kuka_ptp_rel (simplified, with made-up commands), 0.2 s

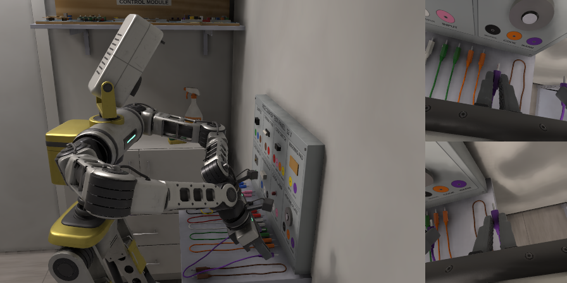R joints 109 54 -122 109 -112 43 -126, 532 -217 99, 55 18 -82, 23 -97 -6, 11. L joints 83 -5 -91 80 48 -91 100, 503 -93 95, 57 9 -82, 22 -97 5, 11. Torso joints 421. Base. Camera 492 -1059 685, -11 94 -32, 99 12 1

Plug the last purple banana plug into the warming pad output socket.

R: PTP_REL {A1 1.20, A2 2.82, A3 1.79, A4 0.95, A5 7.21, A6 -1.30, A7 -3.73}
R: GRIP(0.0)
L: PTP_REL {A1 1.87, A2 2.43, A3 4.20, A4 5.34, A5 0.50, A6 -1.24, A7 2.08}
L: GRIP(0.3)
